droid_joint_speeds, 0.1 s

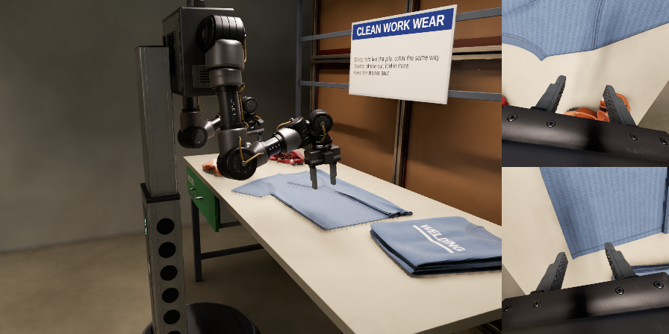R joints -4 11 -3 121 28 -112 68, 382 -326 958, 10 0 -99, 99 1 10, 59. L joints -7 -10 15 126 -17 -112 -91, 356 274 963, 11 0 -99, -99 -1 -11, 60. Torso joints 944. Base. Camera -286 -1445 1340, 33 91 -24, 94 -35 -1

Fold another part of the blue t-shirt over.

[0.00, 0.01, -0.01, -0.02, 0.00, 0.01, 0.05, 0.46, 0.00, 0.01, -0.02, -0.03, -0.01, 0.03, 0.08, 0.45, 0.000, 0.000, 0.000, 0.00]
